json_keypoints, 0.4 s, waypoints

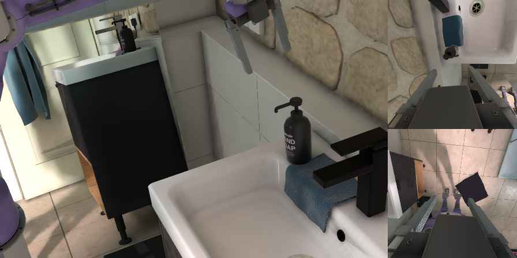R 413 20 349, 0 0 -100, 0 -100 0, 80. L 41 798 227, 0 26 -96, 0 -96 -26, 80. Camera 925 317 704, -80 28 -53, 39 91 -11
{"right": {"points": [413.2, 20.2, 469.3, 413.3, 70.2, 349.3, 413.3, -29.8, 349.3]}, "left": {"points": [40.9, 766.1, 342.8, 41.2, 749.6, 213.8, 41.4, 846.0, 240.2]}}

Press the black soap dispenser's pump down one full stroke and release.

{"done": true}
